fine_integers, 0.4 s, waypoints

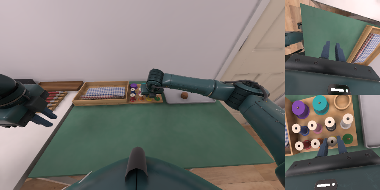R 547 -66 51, 50 2 -86, 6 -100 1, 27. L 317 312 152, 15 0 -99, 99 0 15, 18. Base. Camera 113 -4 437, 75 -3 -66, -4 -100 0
54722,-6623,5124,-30280,-975,-8174,2718,31740,31176,15187,21445,21454,1596,1822,0,0,0

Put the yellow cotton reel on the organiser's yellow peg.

54722,-6623,4824,-30279,-979,-8176,2482,31808,31164,15216,21445,21454,1596,1822,16,3,4
